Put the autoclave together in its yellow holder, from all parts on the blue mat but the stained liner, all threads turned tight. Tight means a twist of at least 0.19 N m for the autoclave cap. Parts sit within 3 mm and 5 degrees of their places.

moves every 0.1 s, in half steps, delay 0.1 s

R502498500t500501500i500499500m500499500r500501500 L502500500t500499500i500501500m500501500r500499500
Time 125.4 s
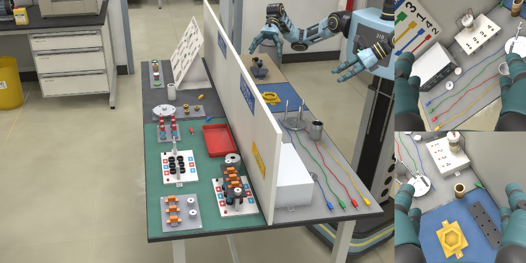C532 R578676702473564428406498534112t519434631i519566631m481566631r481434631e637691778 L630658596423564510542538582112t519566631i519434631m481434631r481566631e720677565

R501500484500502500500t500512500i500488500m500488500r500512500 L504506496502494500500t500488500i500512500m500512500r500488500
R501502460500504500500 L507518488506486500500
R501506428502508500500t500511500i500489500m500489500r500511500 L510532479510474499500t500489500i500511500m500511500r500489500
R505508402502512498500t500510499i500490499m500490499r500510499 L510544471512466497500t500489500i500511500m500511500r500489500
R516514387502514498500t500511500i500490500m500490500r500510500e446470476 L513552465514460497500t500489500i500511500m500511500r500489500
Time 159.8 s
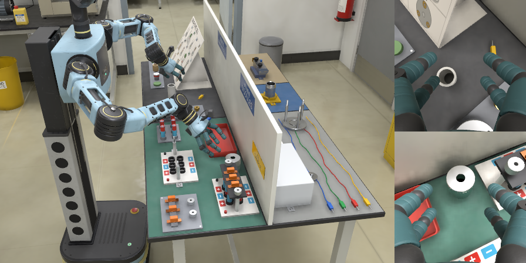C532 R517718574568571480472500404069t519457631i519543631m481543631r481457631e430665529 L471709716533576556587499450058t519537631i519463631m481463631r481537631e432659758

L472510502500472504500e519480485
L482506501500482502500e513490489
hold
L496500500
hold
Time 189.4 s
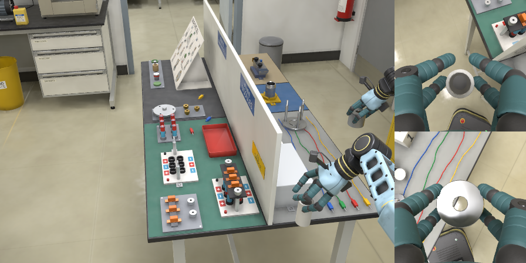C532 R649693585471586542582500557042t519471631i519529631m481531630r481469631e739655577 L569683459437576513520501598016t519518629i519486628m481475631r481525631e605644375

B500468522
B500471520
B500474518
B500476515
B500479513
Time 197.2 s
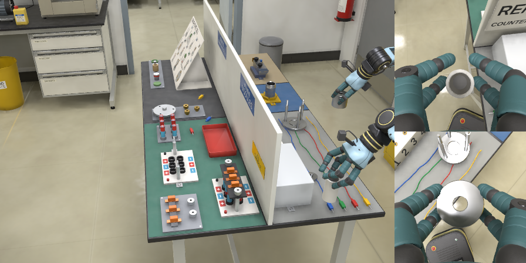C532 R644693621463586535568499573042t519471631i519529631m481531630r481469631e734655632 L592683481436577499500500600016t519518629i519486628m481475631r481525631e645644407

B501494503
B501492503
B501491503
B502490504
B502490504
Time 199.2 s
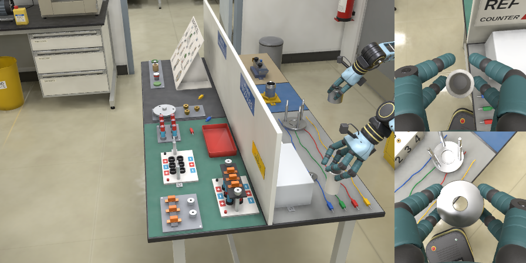C532 R643693632462586534566500576042t519471631i519529631m481531630r481469631e733655646 L596683489436576497496501600016t519518629i519486628m481475631r481525631e651644417

B501492502
B501491503
B502491504
B502491504
B502490504
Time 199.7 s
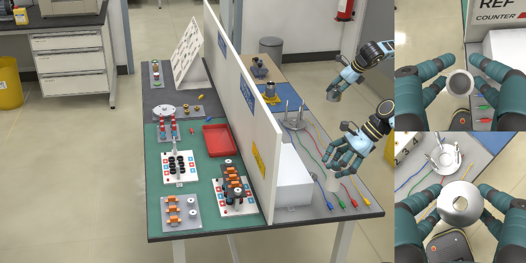C532 R642693636461586533565500576042t519471631i519529631m481531630r481469631e732655650 L598683492436576496495501600016t519518629i519486628m481475631r481525631e653644420

B501490504
B501490504
B502491503
B502491503
B501492503
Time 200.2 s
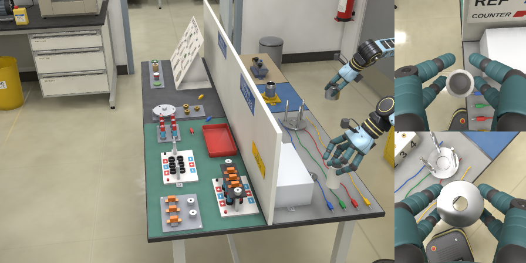C532 R642693640461586533564500577042t519471631i519529631m481531630r481469631e731655656 L599683496436576495493501600016t519518629i519486628m481475631r481525631e656644424

B501493503
B501495502
B501496502
hold
hold
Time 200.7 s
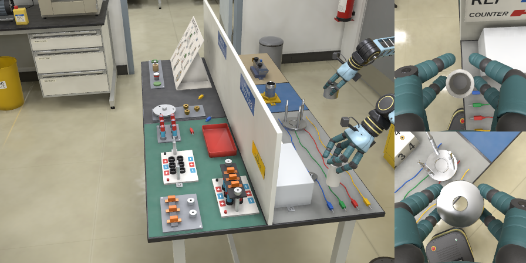C532 R641693642460586532563500578042t519471631i519529631m481531630r481469631e730655659 L600683498436576495492501600016t519518629i519486628m481475631r481525631e657644427

B500499500
B500497501
B500496502
B501495502
B501494502
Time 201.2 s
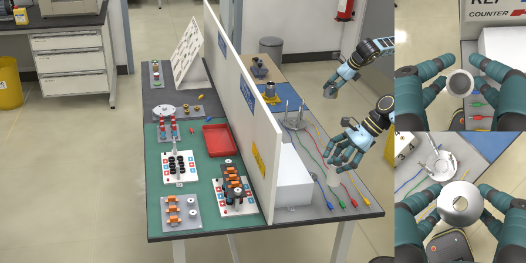C532 R641693642460586532563500578042t519471631i519529631m481531630r481469631e730655660 L600683498436576494492501600016t519518629i519486628m481475631r481525631e658644428

B501492503
B501491503
B502491503
B502491504
B502490504
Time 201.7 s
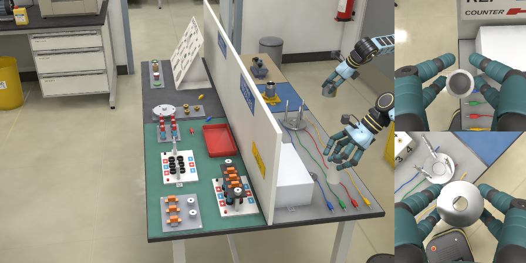C532 R640693646460586532562500579042t519471631i519529631m481531630r481469631e729655664 L601683501436576494491501600016t519518629i519486628m481475631r481525631e659644431

B502489504
B501490504
B501491504
B501492503
B502492503
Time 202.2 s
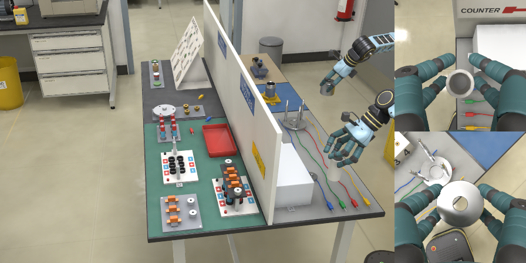C532 R639693650460586531560500580042t519471631i519529631m481531630r481469631e728655670 L602683505436576493489501599016t519518629i519486628m481475631r481525631e662644436

B501493503
B501494502
B501496501
hold
hold
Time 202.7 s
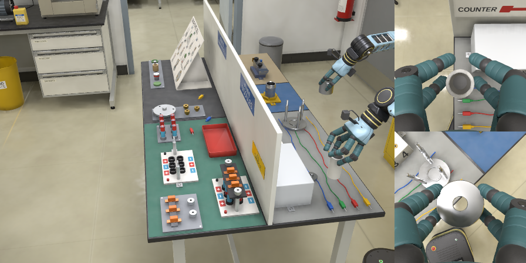C532 R639693653459586531560500580042t519471631i519529631m481531630r481469631e727655673 L603683507436576492489501599016t519518629i519486628m481475631r481525631e663644438

B500499501
B500497501
B500496502
B501495502
B501494502
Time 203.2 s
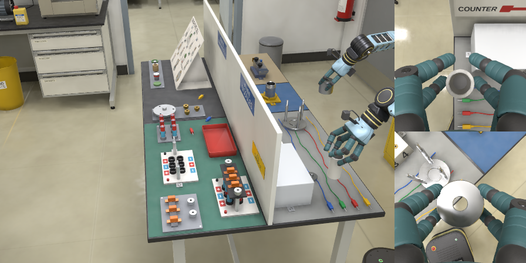C532 R638693653459586531560500580042t519471631i519529631m481531630r481469631e727655674 L603683507436576492488501599016t519518629i519486628m481475631r481525631e664644439

B501493503
B501492503
B502490504
B502490504
B502490504
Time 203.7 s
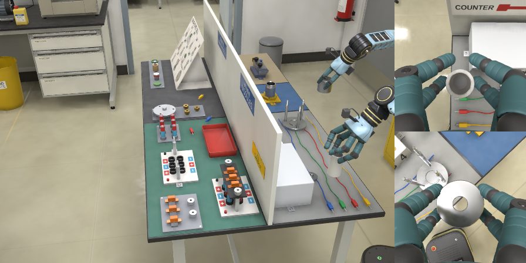C532 R638693656459586530559500581042t519471631i519529631m481531630r481469631e726655678 L604683510436576491487501599016t519518629i519486628m481475631r481525631e665644443

B501490503
B501490504
B502491504
B502491504
B501491503
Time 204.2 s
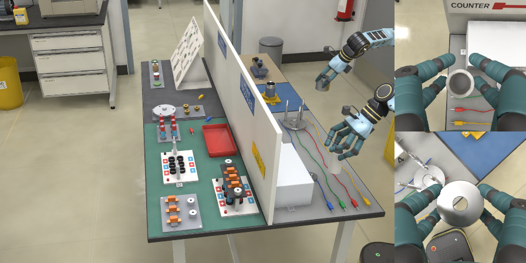C532 R637693661458586530557500582042t519471631i519529631m481531630r481469631e724655684 L605683514436576490485501599016t519518629i519486628m481475631r481525631e668644448

B501492503
B501494502
B501496502
B500497501
hold
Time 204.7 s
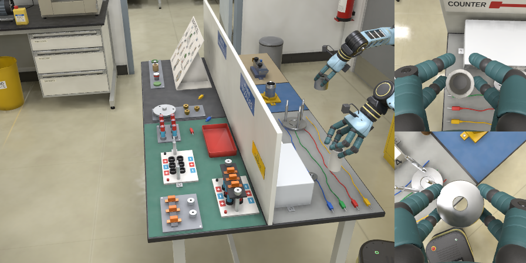C532 R636693663458586529557500582042t519471631i519529631m481531630r481469631e724655687 L606683516436576490485501599016t519518629i519486628m481475631r481525631e669644450

B500499500
B501499501
B501497501
B501496502
B501494502
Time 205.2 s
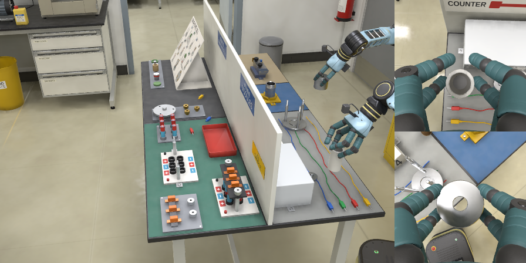C532 R636693663458586529557499583042t519471631i519529631m481531630r481469631e723655688 L606683516436577490484500599016t519518629i519486628m481475631r481525631e669644451

B501493503
B501492503
B501491503
B501491503
B502490504
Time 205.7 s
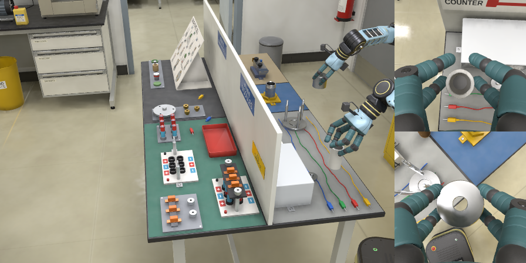C532 R635693667458586529555500583042t519471631i519529631m481531630r481469631e722655693 L607683520437576489483501599016t519518629i519486628m481475631r481525631e671644455

B502490504
Ri501478493m501473491r501528490 B502490504
B501491504
B501491504
Ri501478494m501474492r501527491 B501491503
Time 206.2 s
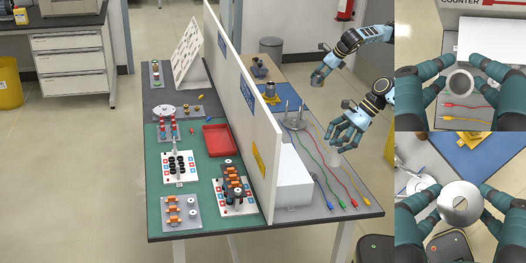C532 R634693670457586528554500584042t519471631i519529631m481531630r481469631e721655697 L608683523437577488482501598016t519518629i519486628m481475631r481525631e672644458

B501492503
B501494502
Ri501478493m501473491r501528490 B501495502
B501496501
hold
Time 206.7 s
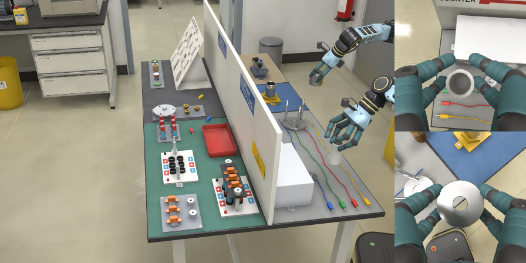C532 R633693673457586528554500584042t519471631i519529631m481531630r481469631e720655700 L608683525437576487481501598016t519518629i519486628m481475631r481525631e674644462

Ri501478494m501474492r501527491 B500499501
hold
B501498501
Ri501478493m501473491r501528490 B501496501
B501494502
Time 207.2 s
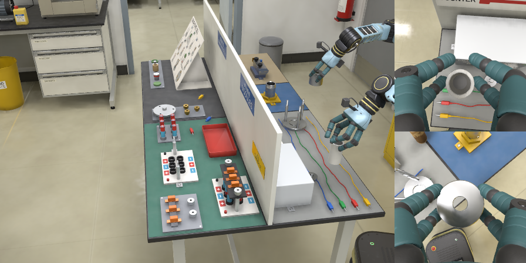C532 R633693674457586528553499585042t519471631i519529631m481531630r481469631e719655702 L609683526437576487480500598016t519518629i519486628m481475631r481525631e674644463

B501493503
Ri501478494m501474492r501527491 B501492503
B501491503
B502491504
Ri501478493m501473491r501528490 B502490504
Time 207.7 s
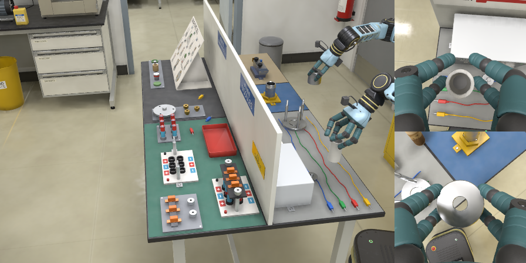C532 R632693677457586527552500585042t519471631i519529631m481531630r481469630e718655705 L609683529437576486479501598016t519518629i519486628m481475631r481525631e675644466

B501490504
B501490504
Ri501478494m501474492r501527491 B502490504
B502491503
B501492503
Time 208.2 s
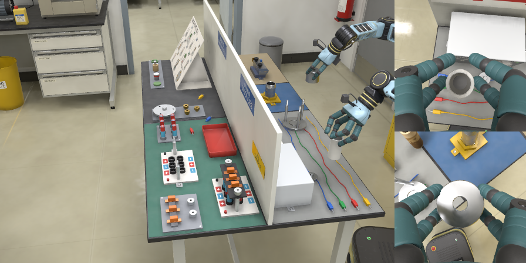C532 R630693681456586526551500586042t519471631i519529631m481531630r481469630e716655711 L610683532437576485478501598016t519518629i519486628m481475631r481525631e677644471

Ri501478493m501473491r501528490 B501493503
B501493503
B501495502
Ri501478494m501474492r501527491 B501496501
hold
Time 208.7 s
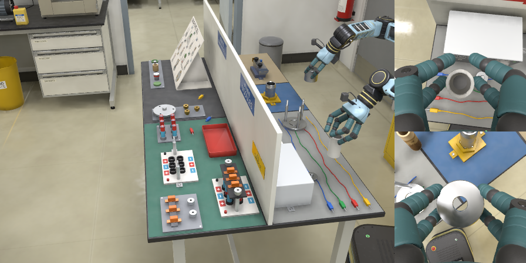C532 R629693683456586526550500586042t519471631i519529631m481531630r481469630e715655714 L611683535437576485477501597016t519518629i519486628m481475631r481525631e678644474

hold
Ri501478493m501473491r501528490
B500499501
B500498501
Ri501478494m501474492r501527491 B500497501
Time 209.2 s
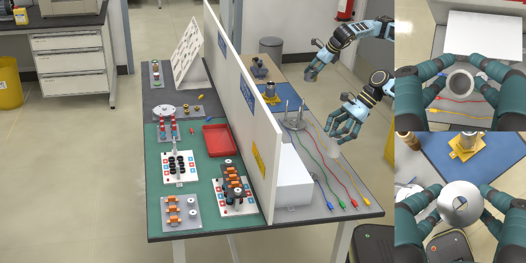C532 R629693683456586526550499587042t519471631i519529631m481531630r481469630e715655714 L611683534437576485477501597016t519518629i519486628m481475631r481525631e678644474

B500497501
B501497501
Ri501478493m501473491r501528490 B501496501
B501496502
B501495502
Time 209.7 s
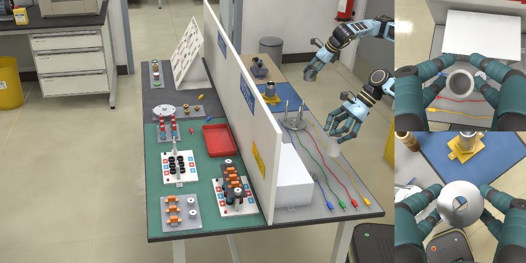C532 R629693685456586526550500587042t519471631i519529631m481531630r481469630e714655717 L611683536438576484476501597016t519518629i519486628m481475631r481525631e679644476

Ri501478494m501474492r501527491 B501494502
B501494503
B501494503
Ri501478493m501473491r501528490 B501493503
B501492503
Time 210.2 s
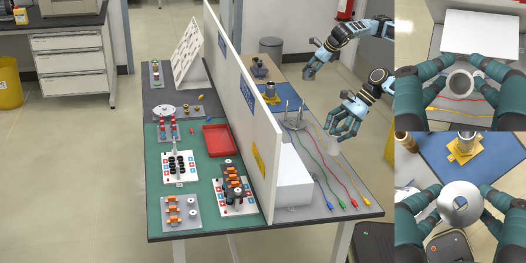C532 R628693687456586525549500587042t519471631i519529631m481531630r481469630e713655720 L611683538438576484475501597016t519518629i519486628m481475631r481525631e680644479

B501492503
Ri501478494m501474492r501527491 B501491503
B501491503
B502490504
Ri501478493m501473491r501528490 B502490504
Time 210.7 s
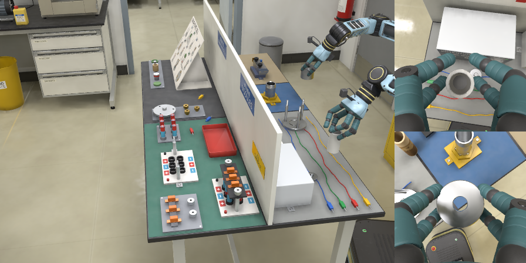C532 R627693690455586525548500588042t519471631i519529631m481531630r481469630e712655723 L612683541438576483474501597016t519518629i519486628m481475631r481525631e681644482

B502489504
B502489504
Ri501478494m501474492r501527491 B502488505
B502488505
B502488505
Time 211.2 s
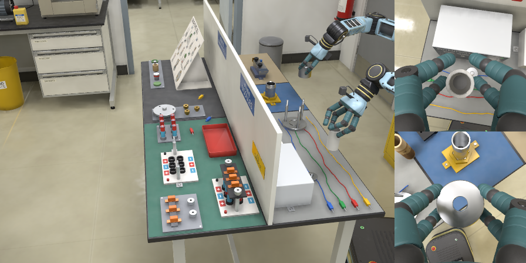C532 R625693695455586524546500589042t519471631i519529631m481531630r481469630e709655729 L613683545438576482473501596016t519518629i519486628m481475631r481525631e683644487

Ri501478493m501473491r501528490 B502487505
B502487505
B502486505
Ri501478494m501474492r501527491 B502486505
B502486506
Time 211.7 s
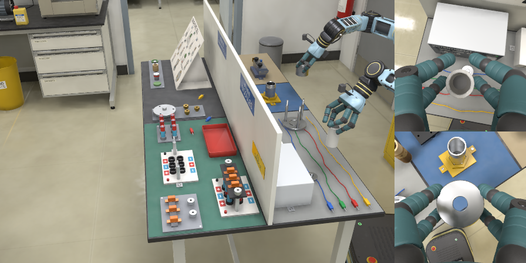C532 R623693700454586523544500590042t519471631i519529631m481531630r481469630e706655737 L614683551439576481471501596016t519518629i519486628m481475631r481525631e685644495

B503486506
Ri501478493m501473491r501528490 B503485506
B502484506
B502484506
Ri501478494m501474492r501527491 B503484506
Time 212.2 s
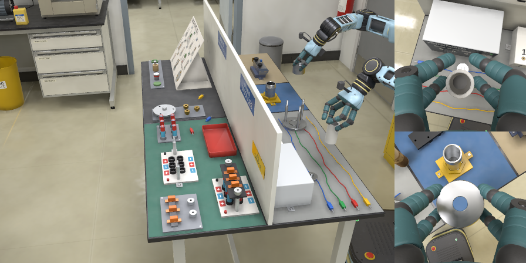C532 R620693705454586522543499591042t519471631i519529631m481531630r481469630e703655743 L614683555439577479469501595016t519518629i519486628m481475631r481525631e687644500

B503484506
B503484506
Ri501478493m501473491r501528490 B503484506
B502483507
B502483507
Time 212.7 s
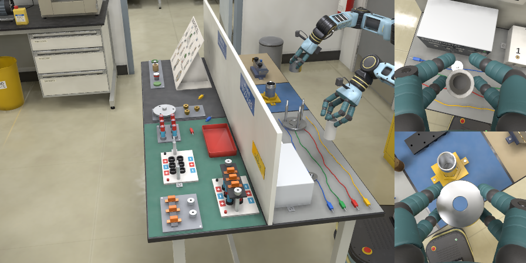C532 R617693711453586521540500591042t519471631i519529631m481531630r481469630e699655751 L615683561439577478466501594016t519518629i519486628m481475631r481525631e689644508

Ri501478494m501474492r501527491 B503483506
B503483506
B503483507
Ri501478493m501473491r501528490 B503483507
B503482507
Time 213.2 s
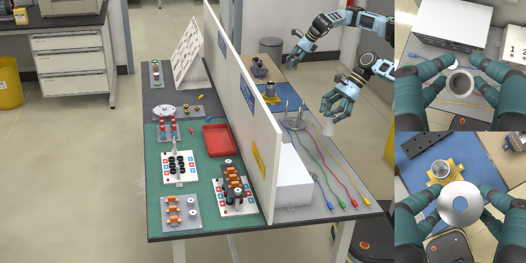C532 R614693718453586520538500592042t519471631i519529631m481531630r481469630e695655759 L616683568440576476464501593016t519518629i519486628m481475631r481525631e691644516

B503482507
Ri501478494m501474492r501527491 B503483507
B503483507
B503482507
Ri501478493m501473491r501528490 B503482507
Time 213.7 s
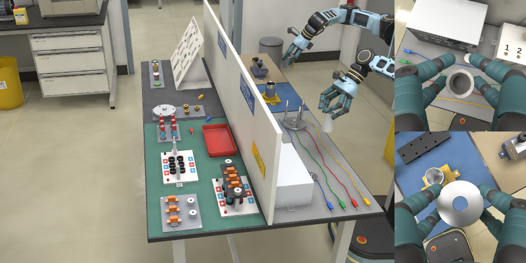C532 R610693724452586518536500593042t519471631i519529631m481531630r481469630e690655768 L616683574441576475462501592016t519518629i519486628m481475631r481525631e693644524

B502483506
B502483506
Ri501478494m501474492r501527491 B503482507
B503482507
B503483507
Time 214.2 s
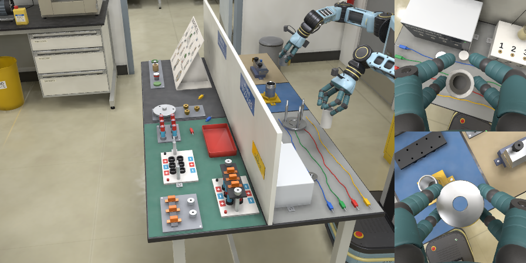C532 R607693730452586517533500594042t519471631i519529631m481531630r481469630e686655776 L617683581441576473459501591016t519518629i519486628m481475631r481525631e694644533

Ri501478493m501473491r501528490 B503483506
B503483506
B503483507
Ri501478494m501474492r501527491 B503484507
B502484506
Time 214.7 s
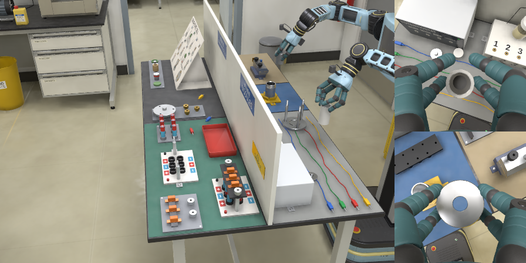C532 R603693736452586516531500595042t519471631i519529631m481531630r481469630e681655784 L616683587442576472457501590016t519518629i519486628m481475631r481525631e695644541

B502484506
Ri501478493m501473491r501528490 B503484506
B503484506
B503485506
Ri501478494m501474492r501527491 B502485506
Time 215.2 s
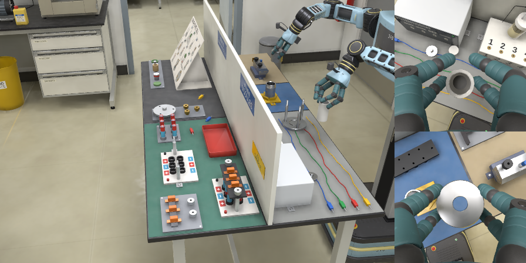C532 R600693742451586515529500596042t519471631i519529631m481531630r481469630e676655792 L616683593443576471455501589016t519518629i519486628m481475631r481525631e696644549

B502485506
B502486506
Ri501478493m501473491r501528490 B503486505
B502486505
B502487505
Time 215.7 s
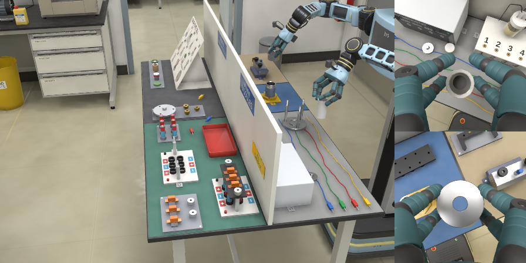C532 R596693747451586514526500596042t519471631i519529631m481531630r481469630e671655799 L616683599443576469453501588016t519518629i519486628m481475631r481525631e697644558

Ri501478494m501474492r501527491 B502487505
B502487505
B502488505
Ri501478493m501473491r501528490 B502489505
B502489504
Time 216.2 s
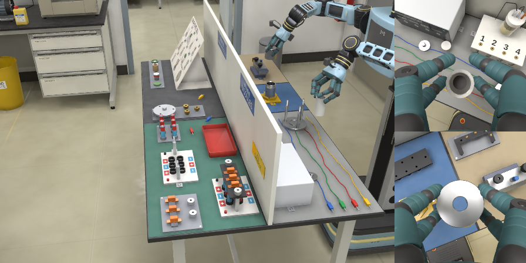C532 R593693751451586513525500597042t519471631i519529631m481531630r481469630e667655804 L616683603444576468451501587016t519518629i519486628m481475631r481525631e698644563

B502489504
Ri501478494m501474492r501527491 B502490504
B502490504
B501491504
Ri501478493m501473491r501528490 B501491503
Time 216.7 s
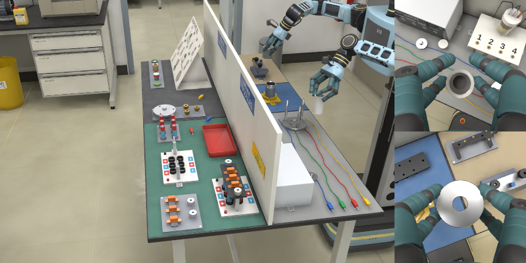C532 R591693755450586512523500597042t519471631i519529631m481531630r481469630e664655809 L616683607444576467450501587016t519518629i519486628m481475631r481525631e698644568

B501492503
B501492503
Ri501478494m501474492r501527491 B501493503
B501493503
B501494502
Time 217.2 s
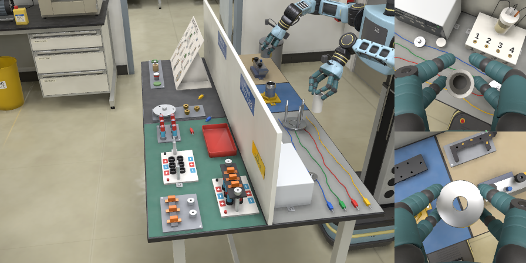C532 R589693757450586512522500598042t519471631i519529631m481531630r481469630e661655812 L616683610445576467449501586016t519518629i519486628m481475631r481525631e698644572

Ri501478493m501473491r501528490 B501494502
B501495502
B501495502
Ri501478494m501474492r501527491 B501496501
B501497501
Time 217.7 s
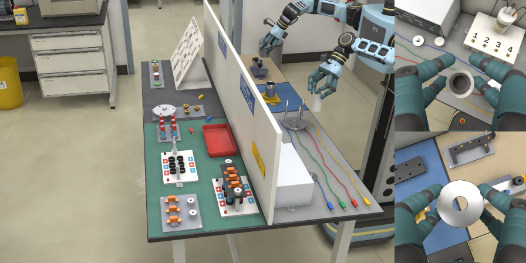C532 R587693759450586511521500598042t519471631i519529631m481531630r481469630e659655815 L615683612445576466448501586016t519518629i519486628m481475631r481525631e698644575

B500497501
Ri501478493m501473491r501528490
B500498501
hold
Ri501478494m501474492r501527491
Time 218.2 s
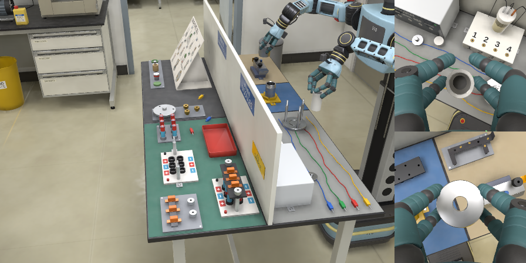C532 R587693760450586511521500598042t519471631i519529631m481531630r481469630e659655816 L615683613445576466448501585016t519518629i519486628m481475631r481525631e698644576

hold
hold
Ri501478493m501473491r501528490
hold
hold
Ri501478494m501474492r501527491
hold
hold
Ri501478493m501473491r501528490
hold
hold
Ri501478494m501474492r501527491
hold
hold
Ri501478493m501473491r501528490
hold
hold
Ri501478494m501474492r501527491
hold
hold
Ri501478493m501473491r501528490
hold
hold
Ri501478494m501474492r501527491
hold
hold
Ri501478493m501473491r501528490
hold
hold
Ri501478494m501474492r501527491
hold
hold
Ri501478493m501473491r501528490
hold
hold
Ri501478494m501474492r501527491
hold
hold
Ri501478493m501473491r501528490
hold
hold
Ri501478494m501474492r501527491
hold
hold
Ri501478493m501473491r501528490
hold
hold
hold
Ri501478494m501474492r501527491
hold
hold
Ri501478493m501473491r501528490
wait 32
L496500526500508500500
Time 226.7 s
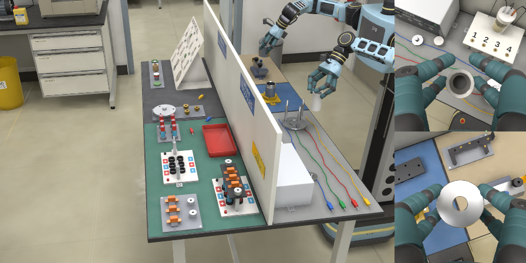C532 R587693760450586511521500598042t519471631i519529631m481531630r481469630e659655816 L615683613445576466448501585016t519518629i519486628m481475631r481525631e698644576

L488502555500516500500
L477504591500526500500
L472506612500534500500
L469510624500538500500
L469512628500538500500e419482544
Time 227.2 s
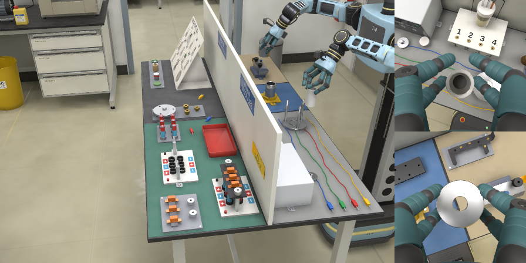C532 R587693760450586511521500598042t519471631i519529631m481531630r481469630e659655816 L611684626441577473460501592016t519518629i519486628m481475631r481525631e689642579

L469514628502538500500e420484550
L469516628502540500500e422488559
L469516628502540500500
L469518628502540500500
L469516628502540502500
